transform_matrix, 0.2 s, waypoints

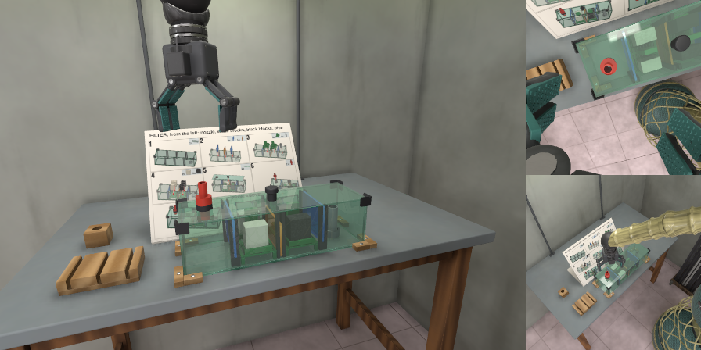R 631 -309 287, 0 0 -100, -100 -3 0, 112. Base. Camera 337 138 341, 34 -90 -27, -94 -34 -3
matrix: 0.030 -1.000 -0.002 0.631 -1.000 -0.030 0.000 -0.309 0.000 0.002 -1.000 0.287; gripper: 0.112
base: 0.000 0.000 0.000

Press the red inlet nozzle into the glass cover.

done
